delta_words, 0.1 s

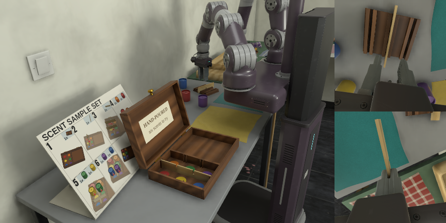R 370 527 1537, -1 100 1, -66 -1 75, 3. L 176 556 1519, 1 100 -1, 60 -1 -80, 31. Base. Camera 650, -3 45 89, 100 6 0

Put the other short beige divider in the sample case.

R right 0 close 3 L right 2 down 32 away 6 tipaway 1 B500500500
